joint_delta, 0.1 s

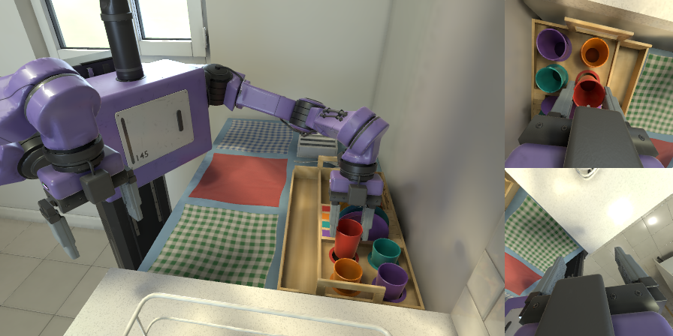R joints 155 71 54 129 -16 -123 97, 348 -260 1067, 0 0 -100, 0 -100 0, 94. L joints 71 28 122 83 -67 -119 27, 592 108 936, 12 -21 -97, -86 -51 1, 52. Torso joints 692. Base. Camera 764 -383 1405, -56 63 -54, 76 65 -2

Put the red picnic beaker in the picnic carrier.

L483504497505479521486496 B500500500
